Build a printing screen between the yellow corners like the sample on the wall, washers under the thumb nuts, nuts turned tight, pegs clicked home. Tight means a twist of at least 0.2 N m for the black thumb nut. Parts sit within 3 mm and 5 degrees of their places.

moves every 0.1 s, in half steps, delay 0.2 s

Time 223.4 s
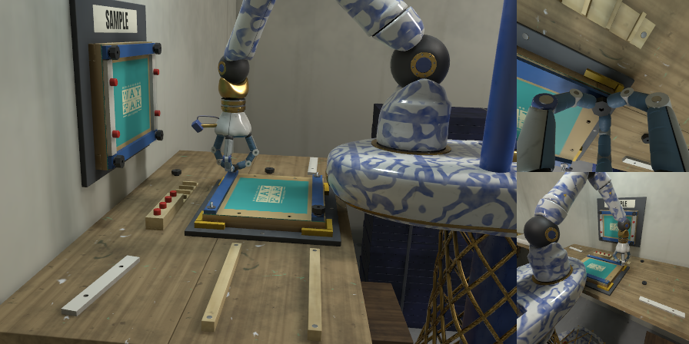C516 R488586554501600501524499597021t500481632i516506632m486512632e520457518

R500500500500538500500i481496488m512485488
R500500500500496500500
hold
hold
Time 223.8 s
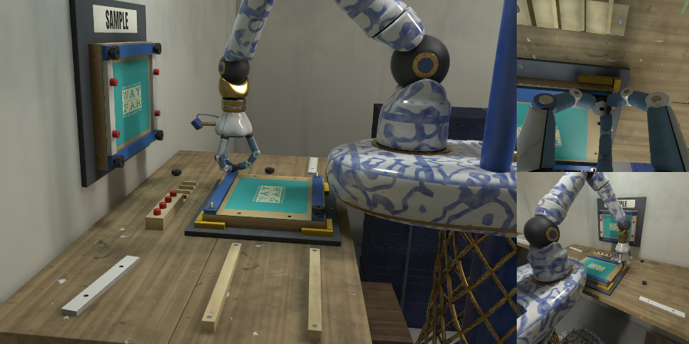C516 R488586554501600500551499586021t500481632i516506632m487513632e519458515

Ri481496488m513484487
hold
R500500500500502500500
R500500500500516500500
R502500500500532500500
R500500500500526500500t500513492i481497488m512483487
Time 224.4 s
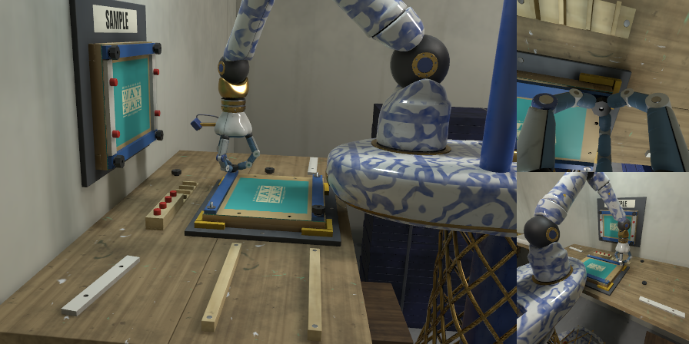C516 R488586554502600501545499589021t500481632i515507632m486512632e519458516

R500500500500512500500
hold
hold
R500498500t500508495i489497493m509492493
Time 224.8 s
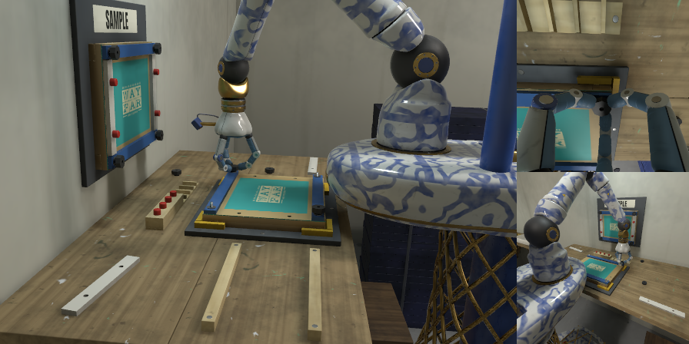C516 R489586554502600500558499582021t500481632i516507632m486513632e518459514

Rt500501499i498500499m501498499
Rt500499500i501500500m499500500
Rt500498500i501501500m498500500
Rt500498500i501501500m498501500
Rt500497500i501502500m497501500
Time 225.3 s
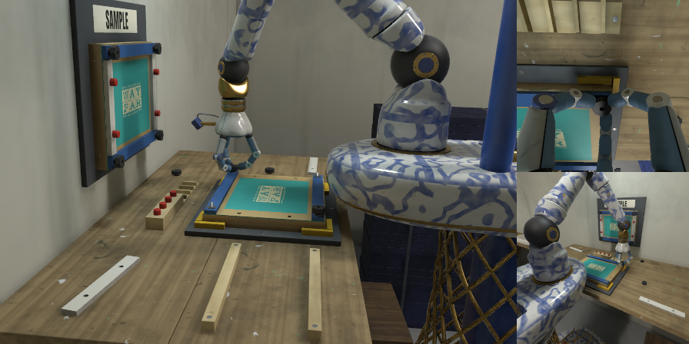C516 R489586554502600501558498581022t500480632i517507632m487513632e518459514

Rt500494500i505504500m494502500
Rt500496500i505505500m494500500
hold
Rm497499500
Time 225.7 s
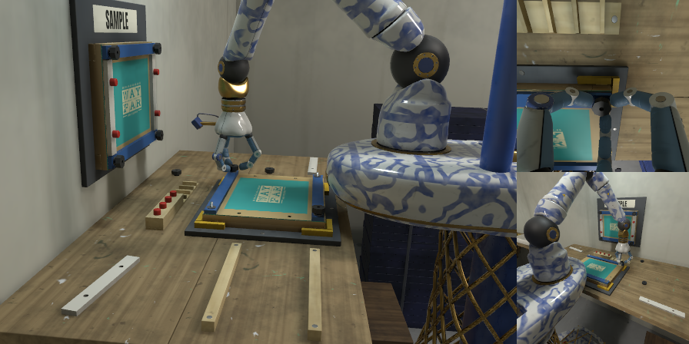C516 R488586554502600501559499581031t500475632i520510632m482515632e518459514

hold
Rm499499500
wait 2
R500482500t500501500i499500500
R502466500500498500500
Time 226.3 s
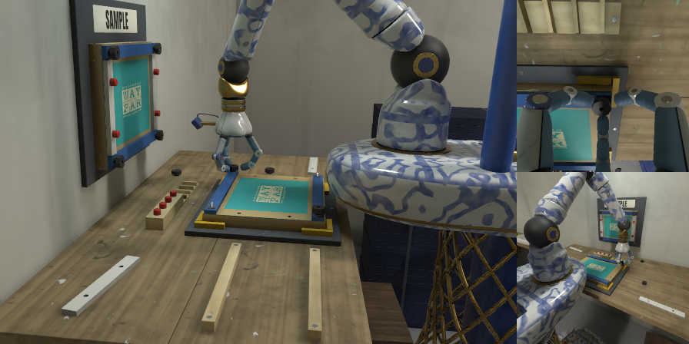C516 R488586554502600501559499581036t500474632i523513632m478513632e518459514

R509466504500486500500
R515472511500468500500
R517480519502448500500
R514484526502432500500
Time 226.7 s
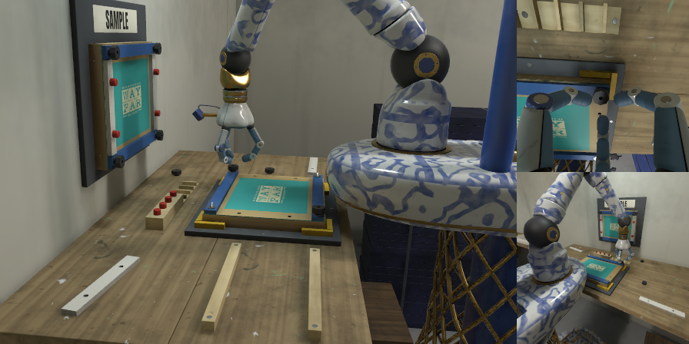C516 R490580554502600501552499585035t500475632i522513632m478513632e522455513

R501490531502424500500
R487494534502422500500
R475498534502420500500
R463502537502420500500
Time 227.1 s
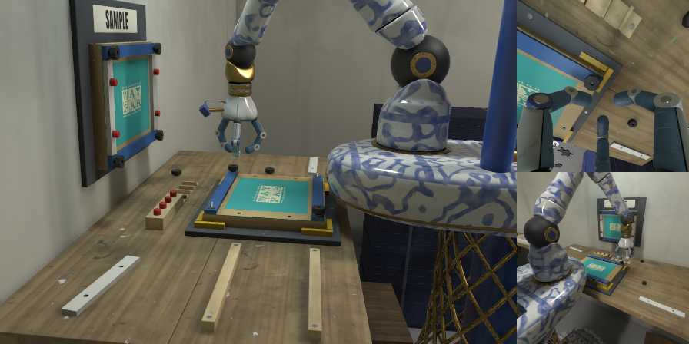C516 R491577560501600502503498600035t500475632i522513632m478513632e526452519

R449506538502420502500
R437508539502420502500
R427510539500420502500
R417514540501422504500
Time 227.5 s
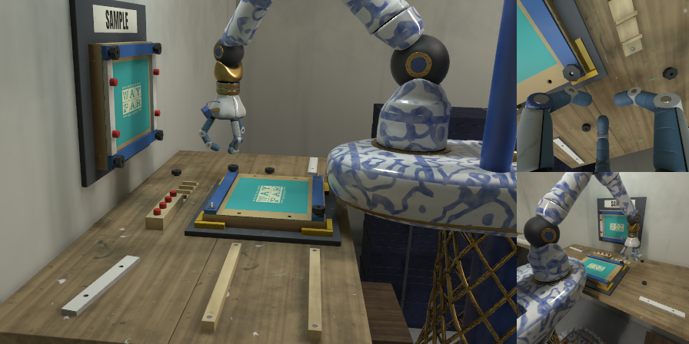C516 R482578568499600503445497583035t500475632i522513632m478513632e525455527

R412520539501430504500
R411524535501436504500
R415530532501444504500
R424534528501454504500
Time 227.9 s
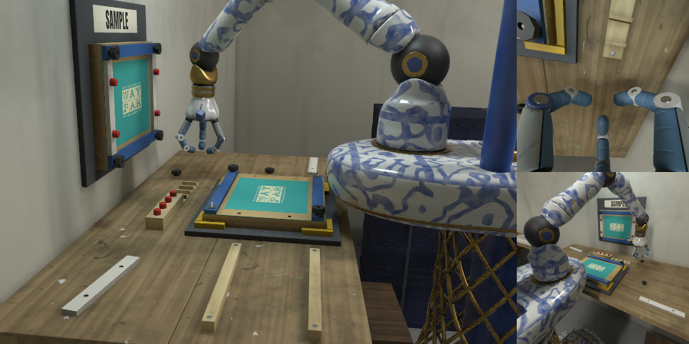C516 R464582577497600502409496541035t500475632i522513632m478513632e520467538

R444534517502470502500
R469532507502484502500
R486520501
hold
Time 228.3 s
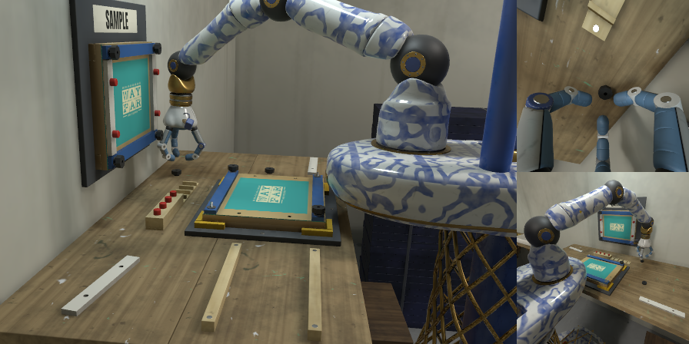C516 R449589582496600501401496512035t500475632i522513632m478513632e513484545

hold
hold
hold
hold
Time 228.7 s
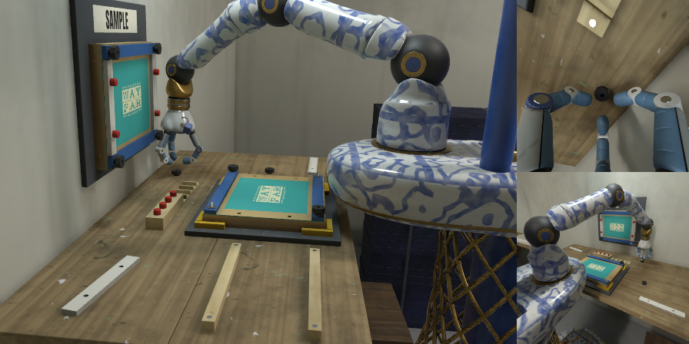C516 R448591582495600501401495511035t500475632i522513632m478513632e512487545

hold
R500518500
R500534498
R498536498
R500528498
R500516500
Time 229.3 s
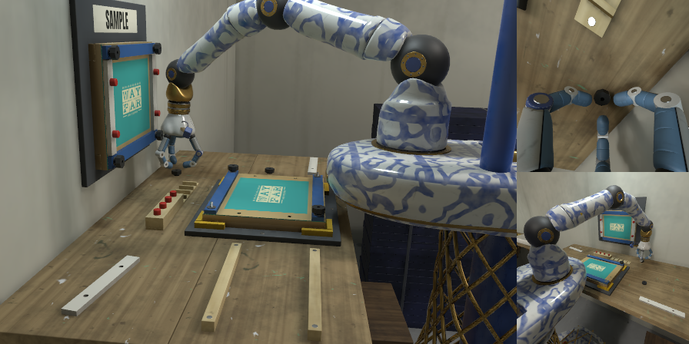C516 R448593582495600501401495511035t500475632i522513632m478513632e511489546

hold
hold
hold
R500500500t500504500i496498500m504498500
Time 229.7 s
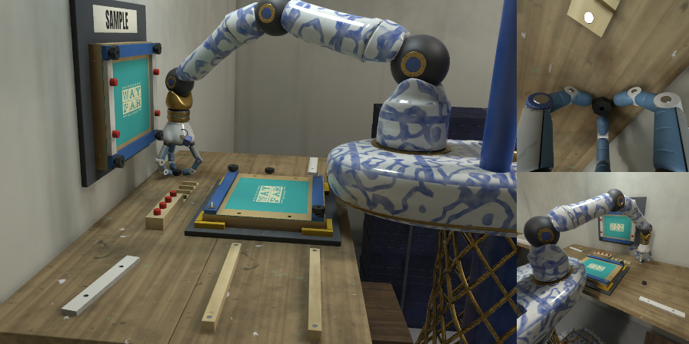C516 R448598582495600501401495511035t500475632i522513632m478513632e511492546

R500502500
Ri496498500m504498500
Rt500503500i496498500m504498500
Ri496498500m504498500
Rt500503500i496497500m504497500
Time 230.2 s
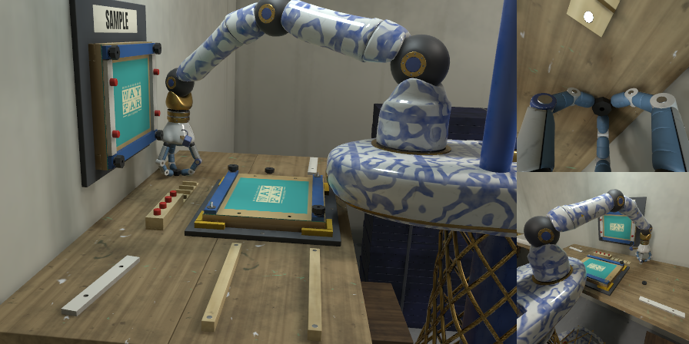C516 R448599582495600501401495511027t500478632i518511632m481511632e511492546

Rt500499500i499499499m501499499
Rt500502498i496498497m504497497
Rt500505497i493496495m507496495
Rt500506497i492495495m508496495
hold
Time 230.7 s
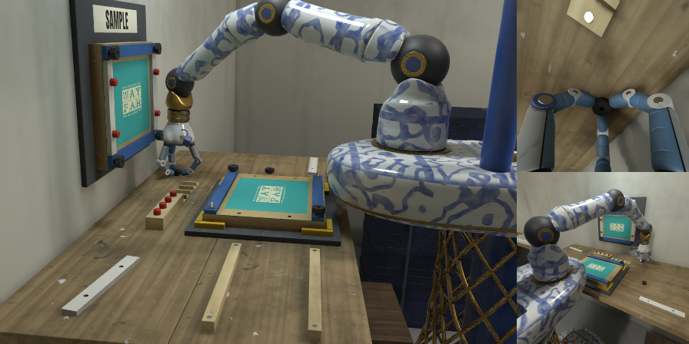C516 R448599582495600501401495511023t500479633i516509633m483510633e511492546

hold
R507482494500494500500i493496496
R515462486500484500500t500505497
R536454467500464500500
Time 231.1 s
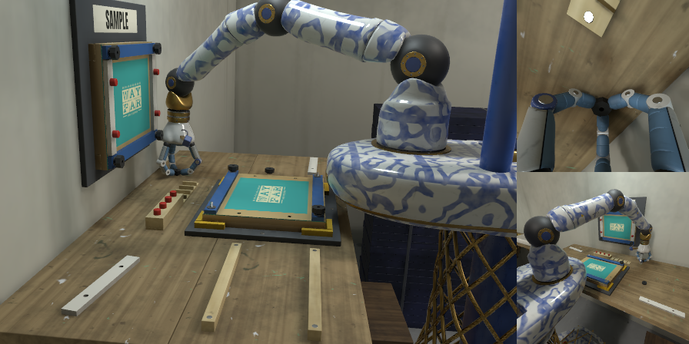C516 R448599582495600501401495511021t500480632i515508632m484509632e511492546

R555456446500442498500
R564462430500426498500
R567470423498416498500
R564476420498410498500
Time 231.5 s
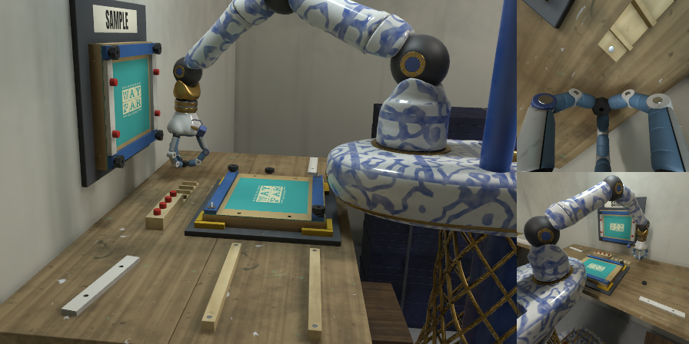C516 R455590575495600500401495484021t500480632i515509632m484509632e516478544

R559480419500408498500
R555484418500408498500
R549486419500408498500
R545488420500408498500
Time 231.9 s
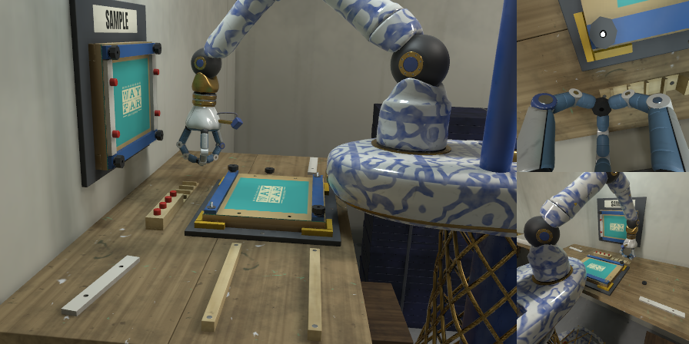C516 R469584558496600496432495427021t500480632i515509632m484509632e526463543

R539490419500408498500
R533492421498408498500
R530494423498410498500
R526494424500410500500
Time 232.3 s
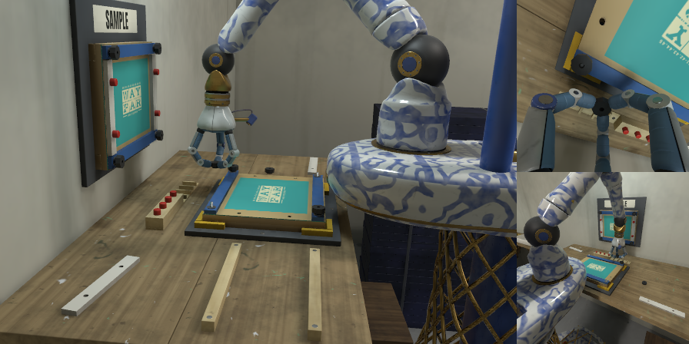C516 R479582540500600495495495400021t500480632i515509632m484509632e531456540

R521494423500410500500
R515496423500410498500
R511498424500410498500
R507498424500410500500i494495496m507495496
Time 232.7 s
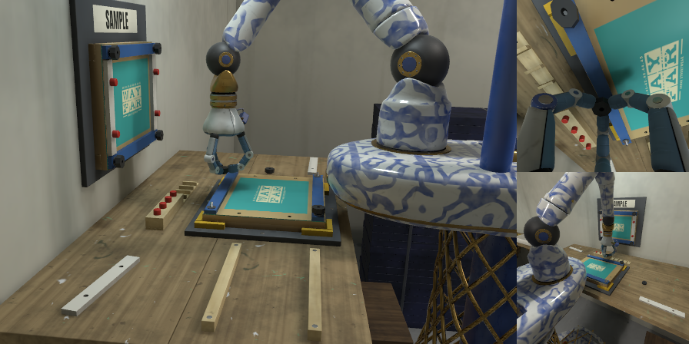C516 R485580523503600496560495420021t500480631i515509632m484509632e532454537

R501500426498410500500
R496500427498410498500
R490502428500412500500
R484504430500414500500
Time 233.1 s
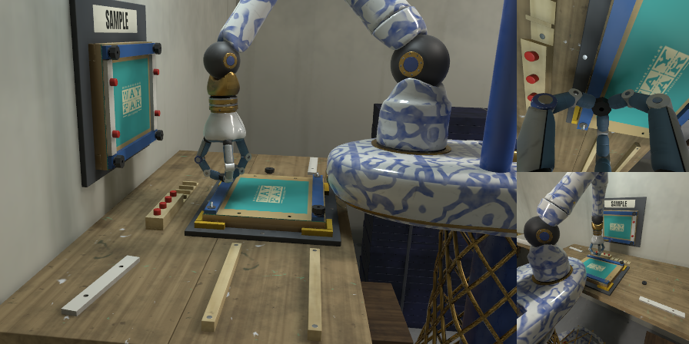C516 R486580506506600498597494477021t500480632i515508632m484509632e528455534

R480506433498418500500
R482508449498436500500
R484508467500456500500
R490504484500478500500
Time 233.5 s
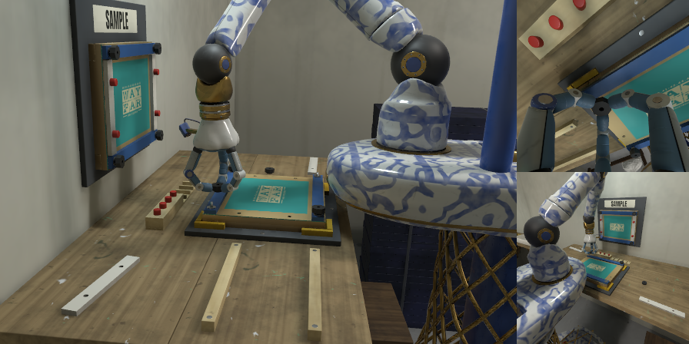C516 R483581491506600502591494541021t500480632i515508632m485509632e521461531

hold
R502500500498500502500
hold
hold
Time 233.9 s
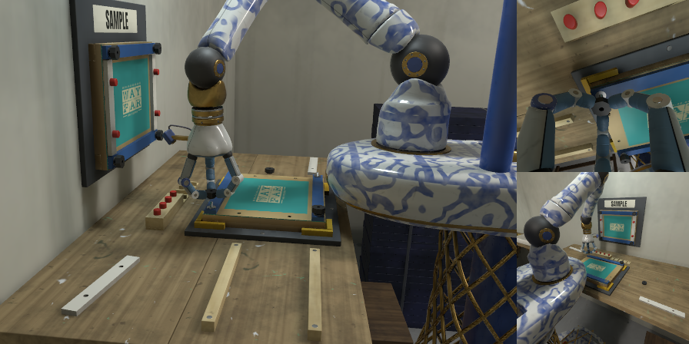C516 R481582487506600503580494559021t500480632i515508632m485509632e518464530

hold
hold
R500504500498500500500
R500510500496500501500
R500512500497500503500
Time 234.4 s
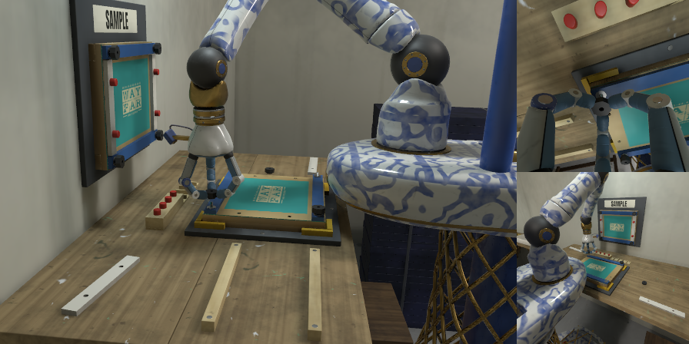C516 R481582486505600502580495559021t500480632i515508632m485509632e518464530

R500512500
R502512500
R500512500
hold
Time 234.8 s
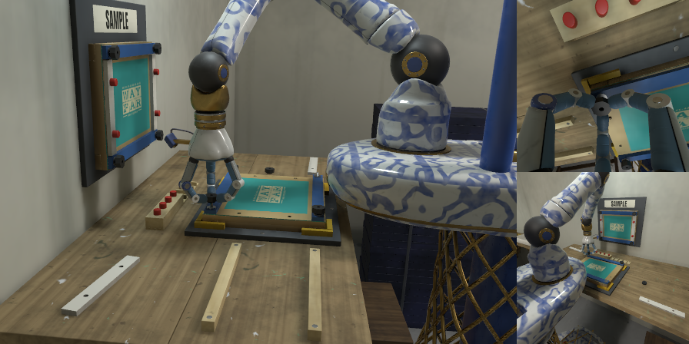C516 R481584486504600500581497559021t500480632i515508632m485509632e517465530

hold
R500500500500528500500t500506497i493495496m507494495
R500500500498558500500t500507496i492495495m508493494
R500500500498584500500
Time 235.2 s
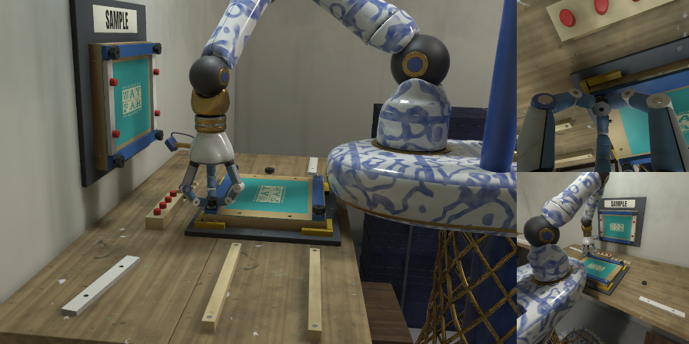C516 R481586486503600500581497559021t500480631i515508631m485509632e517466530

R500500500500604498500
R500500500500612498500
R500500500500614500500
R500500500500614500500
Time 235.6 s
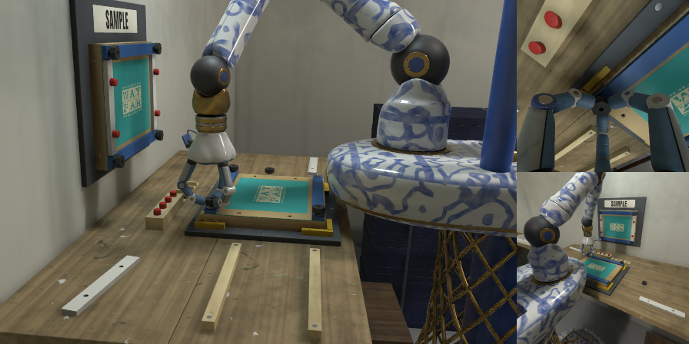C516 R481586486503600498600497503020t500480631i515508631m484508631e518462526

R502500500500614500500
R500500500500614500500
R500500500500614498500
R500500500500614498500
